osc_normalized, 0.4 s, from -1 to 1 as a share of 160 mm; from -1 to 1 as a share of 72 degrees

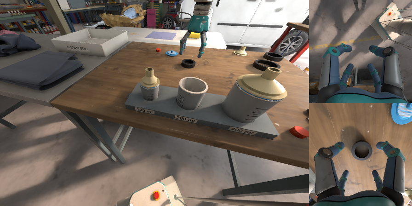R 563 -371 74, 0 1 -100, 4 -100 -1, 97, tips 0 -55 123, 55 0 123, 0 55 124, -55 0 123. L 350 380 218, 0 0 -100, 0 -100 0, 58, tips 0 35 123, 35 0 123, 0 -36 123, -36 0 123. Base. Head -21 46. Camera 152 -29 249, 65 -25 -72, -36 -93 0

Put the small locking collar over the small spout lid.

[0.014, -0.021, -0.076, 0.002, 0.002, 0.081, -0.54, 0.000, 0.000, 0.000, 0.000, 0.000, 0.000, 0.000, 0.000, 0.000, 0.000, 0.000, 0.000, 0.000, 0.000, 0.000, 0.000, 0.000, 0.000, 0.08, 0.000, 0.000, 0.000, 0.000, 0.000, 0.000, 0.000, 0.000, 0.000, 0.000, 0.000, 0.000, 0.000, 0.000, 0.000, 0.000, 0.000]
